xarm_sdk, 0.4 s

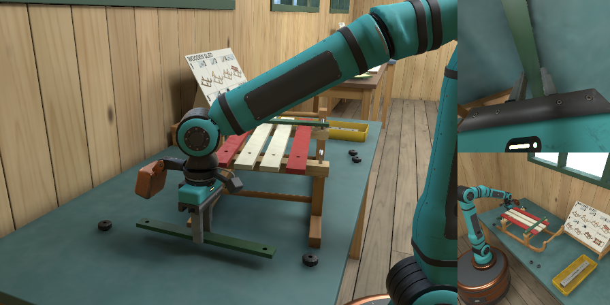R 539 117 44, 0 0 -100, 12 99 0, 29. Camera 275 813 482, 27 -91 -33, -96 -28 0
arm.set_servo_cartesian([538.8, 117.3, 44.5, -179.8, -0.1, 173.3])
arm.set_gripper_position(224)

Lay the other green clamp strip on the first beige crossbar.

arm.set_servo_cartesian([534.9, 112.2, 109.1, -180.1, 0.2, 174.6])
arm.set_gripper_position(0)
